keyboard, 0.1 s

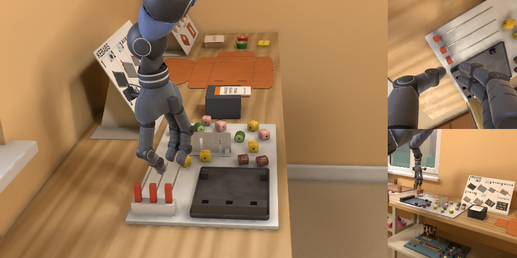R -76 505 997, 8 99 9, 63 -12 77, 24, tips 0 -24 177, 15 22 178, -15 23 178. Base. Camera 651, -2 40 92, 100 4 0

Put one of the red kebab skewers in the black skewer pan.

> f10 s1
